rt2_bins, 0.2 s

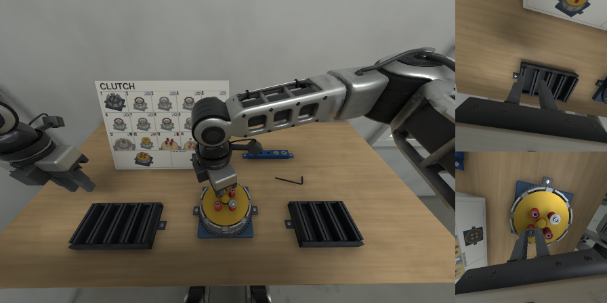R 320 26 958, 1 0 -100, -90 -44 -1, 16. L 310 360 982, 0 0 -100, 0 -100 0, 30. Base. Head 0 47. Camera 120 0 1312, 68 0 -73, 0 -100 0

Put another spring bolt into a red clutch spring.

0 128 128 137 128 128 128 217 128 128 128 128 128 128 185 128 128 128 128 128
